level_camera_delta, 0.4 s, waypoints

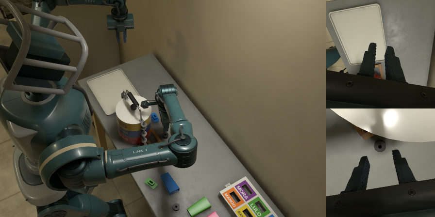R 52 1118 760, 0 100 0, -22 0 98, 40. L -146 967 1113, 0 100 0, 99 0 14, 16. Base. Camera 1214, 3 80 60, 100 -4 0

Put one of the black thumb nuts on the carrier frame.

R508570499500536500500 L500500500
